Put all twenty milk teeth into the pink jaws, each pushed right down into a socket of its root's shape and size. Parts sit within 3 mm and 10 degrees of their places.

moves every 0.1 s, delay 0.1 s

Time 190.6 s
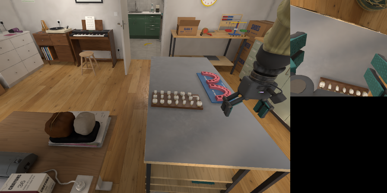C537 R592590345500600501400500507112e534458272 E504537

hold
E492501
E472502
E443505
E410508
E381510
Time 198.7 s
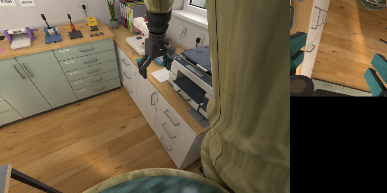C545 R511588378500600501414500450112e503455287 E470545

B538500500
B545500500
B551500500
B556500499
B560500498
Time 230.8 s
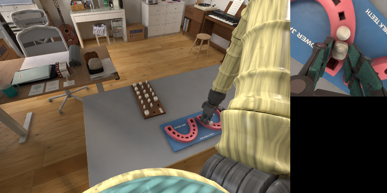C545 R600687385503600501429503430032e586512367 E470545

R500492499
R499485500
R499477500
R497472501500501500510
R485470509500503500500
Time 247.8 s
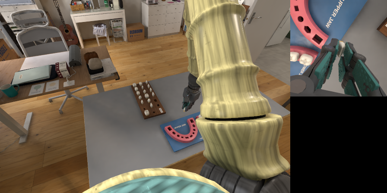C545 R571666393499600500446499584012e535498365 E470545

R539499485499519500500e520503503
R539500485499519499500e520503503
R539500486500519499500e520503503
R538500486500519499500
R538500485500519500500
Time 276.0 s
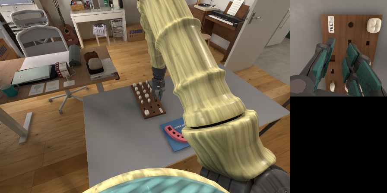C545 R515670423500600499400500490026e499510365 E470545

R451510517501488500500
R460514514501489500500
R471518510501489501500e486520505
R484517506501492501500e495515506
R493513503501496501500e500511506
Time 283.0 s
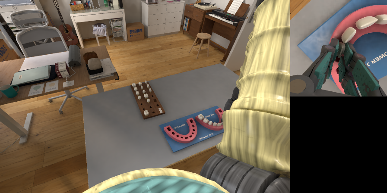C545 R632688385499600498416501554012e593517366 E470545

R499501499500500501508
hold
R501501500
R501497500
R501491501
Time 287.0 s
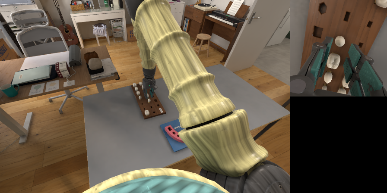C545 R507680437500600500406500467034e499522371 E470545

R500525498
R500525499
R500516500
R500507499
hold
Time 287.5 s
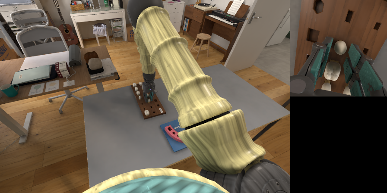C545 R507689436500600500406500467034e500530375 E470545

hold
R500500500500500500466
hold
hold
hold
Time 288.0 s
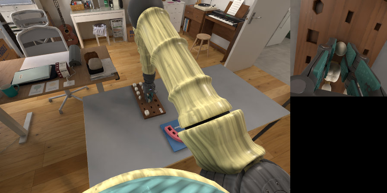C545 R507689436500600500406500467020e500530375 E470545

hold
hold
R500492500e495496496
R499484500e495489493
R499474499
R502466499
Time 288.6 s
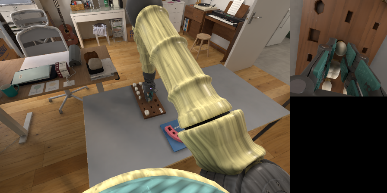C545 R507685436500600500406500467020e499525372 E470545

R513460496500503500500
R526460491500506500500
R539470487499507500500
R549482484499507500500
R553493482500507500500e530484500
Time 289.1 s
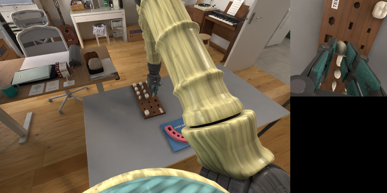C545 R519667432499600500403499475020e509509368 E470545

R554497482500507499500e532488502
R553498481499507499500e535491503
R554498482500507500500e538492503
R554500481500507500500e538493502
R554499482500507499500
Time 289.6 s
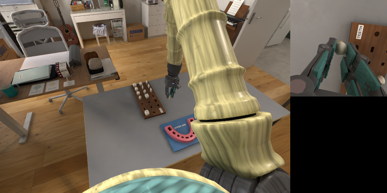C545 R549666422499600500401499488020e530503369 E470545

R554499482500507499500
R553499482500507500500
R553499481500506500500
R554499481500507499500
R554499481499507499500
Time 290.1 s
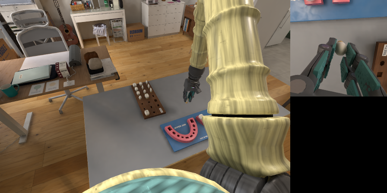C545 R580666411499600501400499502020e553500367 E470545

R553499482499507500500
R553499481500507500500e535500495
R553499481500507499500e534500494
R553499481500507499500e535502493
R553500482500507499500e535504492
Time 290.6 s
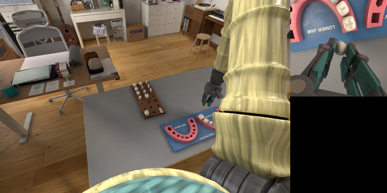C545 R609666401499600500401499515020e574500364 E470545

R553503482500507499500e535506493
R551506482500506500500e534509494
R542509485500506500500e530511496
R530511489500506499500e523512499
R517511494500504499500e513511502
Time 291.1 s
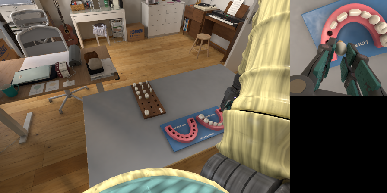C545 R632669393498600500403498526020e591505361 E470545

R507510497500502499500
R501505498
hold
hold
hold
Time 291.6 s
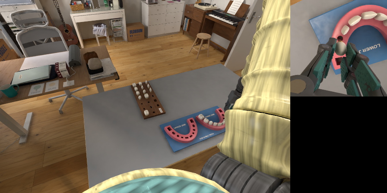C545 R634673391499600500404499528020e591507361 E470545

hold
hold
R499513500
R500526500499500500500
R501527500
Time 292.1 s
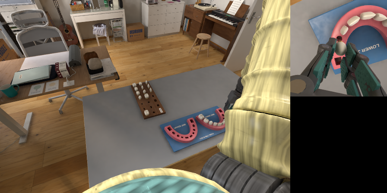C545 R635676392499600500404499528020e594512364 E470545

R501522501
R500518500
R499514498
R498507498
R498501499
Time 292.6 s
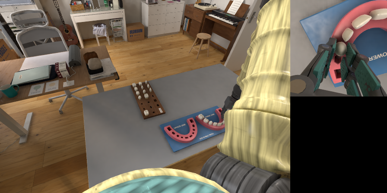C545 R634687391499600499404499528021e596518365 E470545

hold
hold
R499500499500500500510
R499500499499500501508
hold
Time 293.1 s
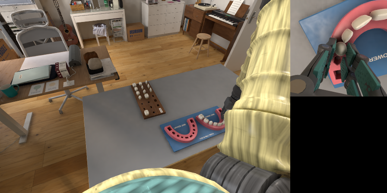C545 R635687392499600499404500528030e597518366 E470545

R500501500500500500500
R501497500
R500490500
R499480500
R498473499
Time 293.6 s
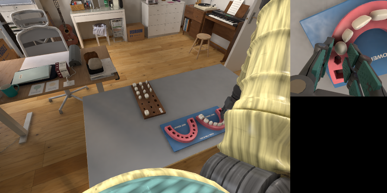C545 R635685392499600499404499528029e595515365 E470545

R490469502500499500508
R474468509500497500500
R460473514500495500500
R452483518500494499500
R449492519500494500500e464501513
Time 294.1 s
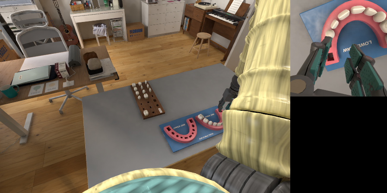C545 R619670396499600499402499522037e577503362 E470545

R449497519500495500500e467505514
R450500520500495500500e470507513
R452502521500494501500e471507511
R454503522500494501500e470507510
R455504523500495501500
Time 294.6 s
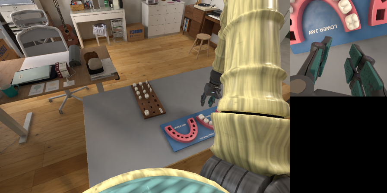C545 R595669409500600499401500512037e561504370 E470545

R454502523500495501500
R451500520500495501500
R448498519501494500500
R448498519501494500500
R450499520501494500500
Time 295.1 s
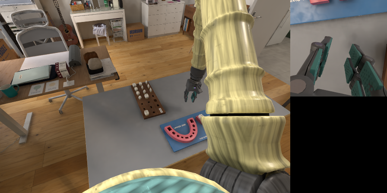C545 R571669420500600499400500502037e540507372 E470545

R452501521500495501500e463508501
R452501522500495501500
R450500520500495500500
R450498520501494500500
R450499520501494501500
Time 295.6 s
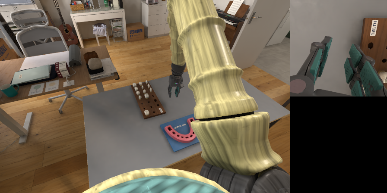C545 R545669431500600499400500493037e520511372 E470545

R452500520500494501500
R452501520500495500500
R450500521501495500500e466513497
R450499520501494500500e468515497
R451500520501494501500e472516497
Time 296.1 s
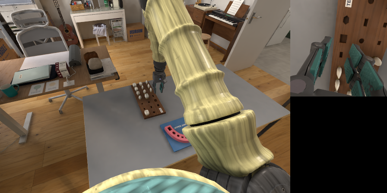C545 R518669442500600500402500482037e502518370 E470545

R452502520500495501500e474518498
R451505520500495500500
R451508520500494500500
R457512517501495500500
R467515514501495501500
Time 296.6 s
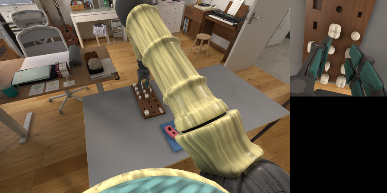C545 R491673455500600500404500471037e489531370 E470545

R479517509501496501500
R490516505
R496511502501499500500
hold
hold
